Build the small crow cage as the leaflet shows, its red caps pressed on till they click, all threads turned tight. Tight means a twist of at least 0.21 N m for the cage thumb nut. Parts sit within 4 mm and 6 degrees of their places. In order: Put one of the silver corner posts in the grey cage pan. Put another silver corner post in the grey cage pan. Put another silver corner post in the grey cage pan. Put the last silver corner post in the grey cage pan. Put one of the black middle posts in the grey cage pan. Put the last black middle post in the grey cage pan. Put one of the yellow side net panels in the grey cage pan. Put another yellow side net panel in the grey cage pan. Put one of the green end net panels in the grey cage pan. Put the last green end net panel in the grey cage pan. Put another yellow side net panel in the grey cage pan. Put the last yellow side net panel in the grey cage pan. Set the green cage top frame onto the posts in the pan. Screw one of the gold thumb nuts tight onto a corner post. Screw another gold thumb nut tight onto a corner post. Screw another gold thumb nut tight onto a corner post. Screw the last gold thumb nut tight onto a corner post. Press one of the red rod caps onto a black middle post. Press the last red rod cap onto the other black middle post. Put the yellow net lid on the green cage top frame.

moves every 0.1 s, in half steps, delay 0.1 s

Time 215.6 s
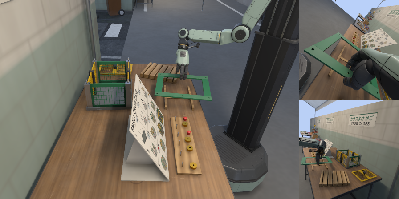C534 R560660565500600501485501401030t518531648i530579650m508580650r487551567e635587559

B540498453
B532499462
B522499475
B510499489
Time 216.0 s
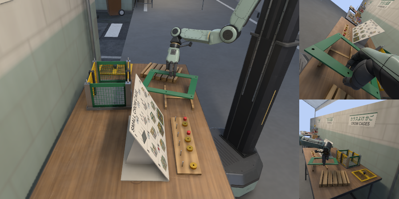C534 R546661573501600501470501405030t520531648i530580650m509580650r487552567e620587556

R505496498
hold
hold
hold
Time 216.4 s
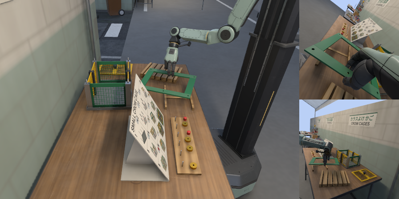C534 R545661574500600500468501405030t520531648i530580650m509580650r487552567e618587556

R496500500497500501500
hold
hold
hold
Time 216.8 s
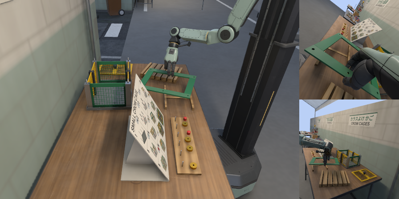C534 R545661574500600500469500405030t520531648i530580650m509580650r487552567e618587556

B500500500
hold
hold
hold
